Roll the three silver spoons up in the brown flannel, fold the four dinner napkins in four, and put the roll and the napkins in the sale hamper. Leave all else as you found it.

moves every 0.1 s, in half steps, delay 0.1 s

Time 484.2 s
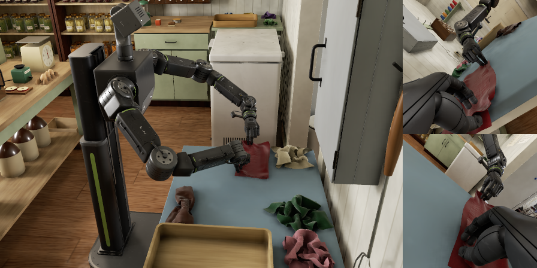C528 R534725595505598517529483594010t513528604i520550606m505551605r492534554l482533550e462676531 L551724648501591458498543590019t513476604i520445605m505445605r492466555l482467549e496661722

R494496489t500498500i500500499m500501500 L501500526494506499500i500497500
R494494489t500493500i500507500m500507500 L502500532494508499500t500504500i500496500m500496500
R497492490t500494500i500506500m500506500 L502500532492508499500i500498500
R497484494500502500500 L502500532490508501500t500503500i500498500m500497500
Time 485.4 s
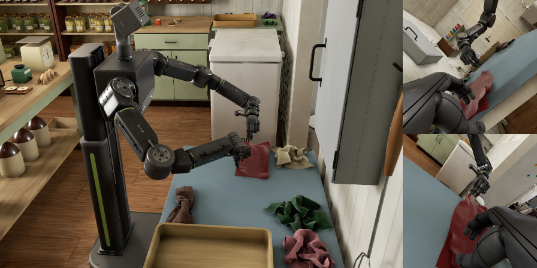C528 R534715593506599516535483592029t512518604i520560605m505561605r492534555l482533550e461672527 L553724659495583444508556582037t512485604i520436605m506436605r492466555l482467550e496667718

hold
L498498500
hold
hold
L499500496498498500500
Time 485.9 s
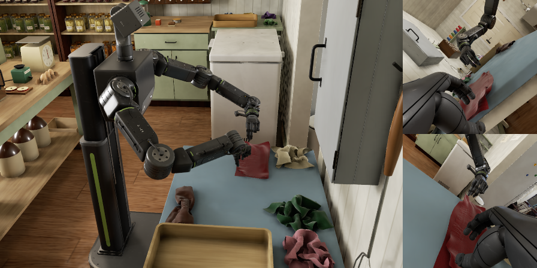C528 R534714593506598516536483592029t512518604i520560605m505561605r492534555l482533550e461671527 L553724659495582443508557582037t512485604i520436605m506436605r492466555l482467550e496667718

L501504494494496499500
L503508490490494499500
L502510486486492500500
L504512481482490500500
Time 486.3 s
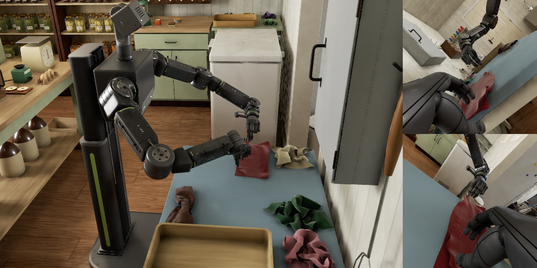C528 R534714593506598516536483592029t512518604i520560605m505561605r492534555l482533550e461671527 L553725658496580440506560580037t512485604i520436605m506436605r492466555l482467550e496668717

L506514481482490500500
L505514479480488501500
L505514479480488501500
L505514479482488500500
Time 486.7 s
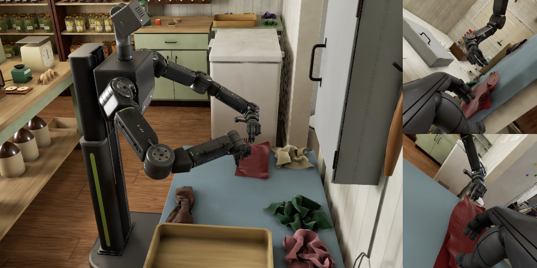C528 R534714593506598516536483592029t512518604i520560605m505561605r492534555l482533550e461671527 L554727655499574433502568574037t512485604i520436605m506436605r492466555l482467550e496673713

L504512481484490500500
L502510484486492500500
L500508488488494500500
hold
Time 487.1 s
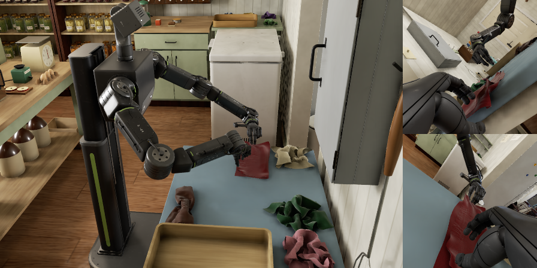C528 R534714593506598516536483592029t512518604i520560605m505561605r492534555l482533550e461671527 L556729652502568426498574568037t512485604i520436605m506436605r492466555l482467550e495677707

hold
hold
L496498499
hold
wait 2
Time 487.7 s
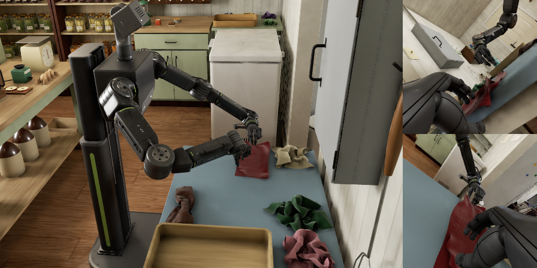C528 R534714593506598516536483592029t512518604i520560605m505561605r492534555l482533550e461671527 L556729651503566425497575566037t512485604i520436605m506436605r492466555l482467550e495678704

hold
hold
L496496501
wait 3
L496498499
L495498495
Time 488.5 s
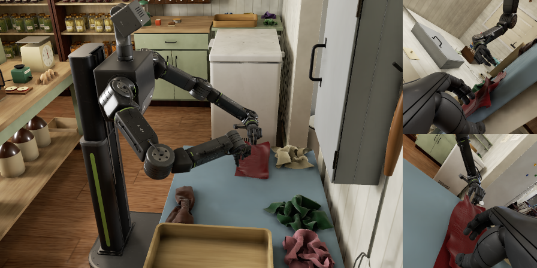C528 R534714593506598516536483592029t512518604i520560605m505561605r492534555l482533550e461671527 L556729651503566425497575566037t512485604i520436605m506436605r492466555l482467550e495678704

L495498491
L494496487
L496496484
L496496484
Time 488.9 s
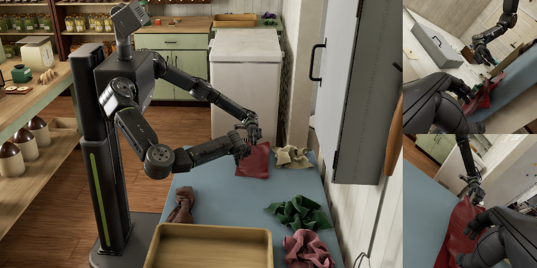C528 R534714593506598516536483592029t512518604i520560605m505561605r492534555l482533550e461671527 L556729650503566425497575566037t512485604i520436605m506436605r492466555l482467550e495678705

L496498484
L496498484
L496498482
L496496482
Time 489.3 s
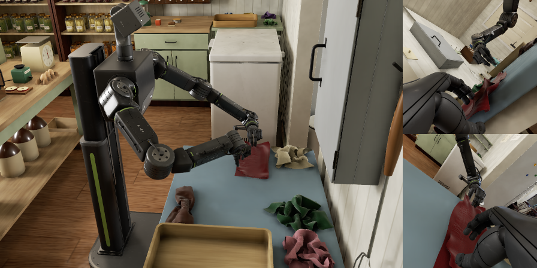C528 R534714593506598516536483592029t512518604i520560605m505561605r492534555l482533550e461671527 L555729647503566425497575566037t512485604i520436605m506436605r492466555l482467550e495678704

L496496482
L496496484t500499500i500502500m500502500
L497494490500498500500t501497500m500501500
L496490497t500499500i500501500
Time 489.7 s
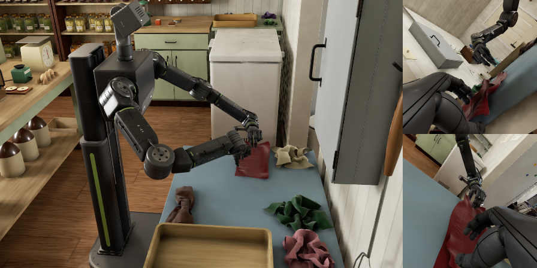C528 R534714593506598516536483592029t512518604i520560605m505561605r492534555l482533550e461671527 L555729645503566425497575566036t512485604i520436605m506437605r492466555l482467550e495678704

L496486503
L497484506t500496500i500502500m500503500
L497486508t500497500i500504500m500504500
L497490508t500496500i500505500m500505500
